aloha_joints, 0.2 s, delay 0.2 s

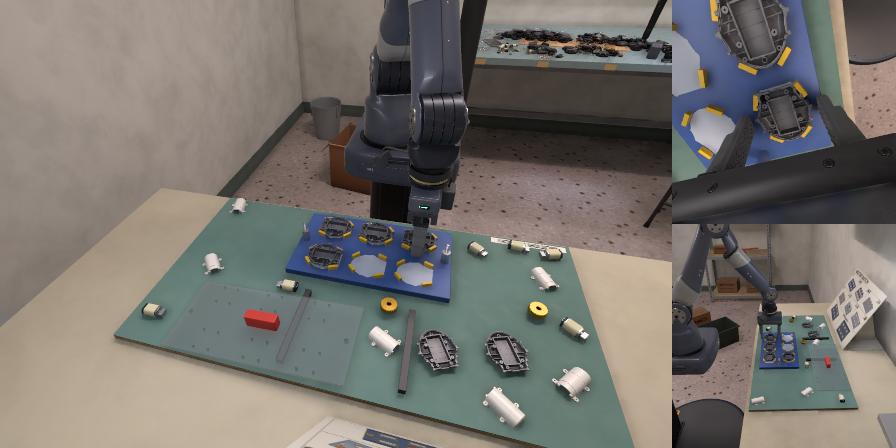R joints -17 36 105 0 39 -74, 422 110 37, 0 0 -100, -100 0 0, 69. Torso joints 473. Base. Camera 938 105 476, -74 -22 -63, -27 96 -3
[-0.290, 0.626, 1.833, 0.009, 0.683, -1.283, 0.63, 0.473, 0.000, 0.000, 0.000]

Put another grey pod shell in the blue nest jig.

[-0.305, 0.577, 1.760, 0.007, 0.805, -1.173, 0.63, 0.473, 0.000, 0.000, 0.000]
